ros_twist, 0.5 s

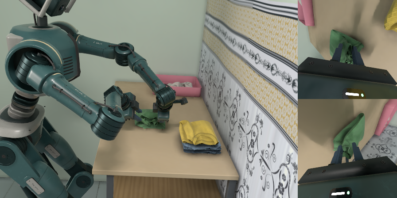R 415 50 55, 53 54 -65, 4 75 66, 30. L 519 43 55, 5 68 -73, -4 -73 -68, 30. Base. Camera 348 -1245 646, 8 93 -37, 100 -6 6

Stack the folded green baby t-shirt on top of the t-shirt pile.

right_twist: {linear: {x: -0.025, y: -0.057, z: 0.056}, angular: {x: -0.15, y: 0.03, z: -0.05}}
right_gripper: {position: 0.034}
left_twist: {linear: {x: -0.002, y: -0.042, z: 0.058}, angular: {x: -0.17, y: 0.02, z: 0.05}}
left_gripper: {position: 0.034}
cmd_vel: {linear: {x: 0.000, y: 0.000}, angular: {z: 0.000}}
